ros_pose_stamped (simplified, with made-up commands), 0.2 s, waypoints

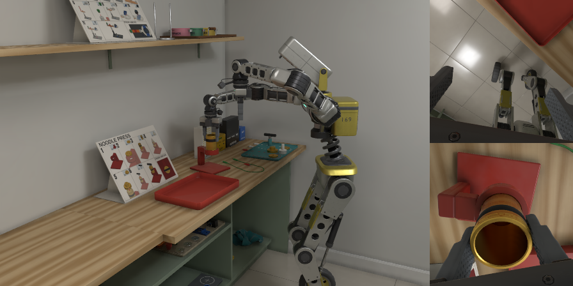R 577 -182 175, 0 0 -100, -94 34 0, 58. L 427 232 386, 0 0 -100, 0 -100 0, 110. Base. Camera 455 2168 757, 4 -97 -25, -100 -4 -1
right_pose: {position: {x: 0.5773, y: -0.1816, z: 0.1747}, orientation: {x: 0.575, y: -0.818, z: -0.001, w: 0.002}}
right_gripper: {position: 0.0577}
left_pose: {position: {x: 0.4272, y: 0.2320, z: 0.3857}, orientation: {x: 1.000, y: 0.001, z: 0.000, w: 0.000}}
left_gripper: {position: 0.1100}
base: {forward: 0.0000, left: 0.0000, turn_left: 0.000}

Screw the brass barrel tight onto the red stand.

right_pose: {position: {x: 0.5783, y: -0.1815, z: 0.1748}, orientation: {x: 0.351, y: -0.936, z: 0.002, w: 0.004}}
right_gripper: {position: 0.0458}
left_pose: {position: {x: 0.4276, y: 0.2320, z: 0.3855}, orientation: {x: 1.000, y: 0.001, z: 0.000, w: 0.000}}
